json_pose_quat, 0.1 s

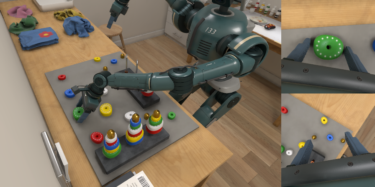R 457 -303 257, 32 -24 -92, -58 -81 1, 77. L 717 61 28, 55 -7 -83, -10 -100 2, 81. Base. Camera 716 672 700, -31 -65 -69, -93 37 6
{"right": {"position": [0.457, -0.303, 0.257], "rotation": [0.066, 0.932, -0.297, 0.195], "gripper": 0.077}, "left": {"position": [0.717, 0.061, 0.028], "rotation": [0.022, 0.957, -0.044, 0.287], "gripper": 0.081}, "base": [0.000, 0.000, 0.000]}

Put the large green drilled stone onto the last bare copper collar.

{"left": {"position": [0.717, 0.061, 0.023], "gripper": 0.041}}
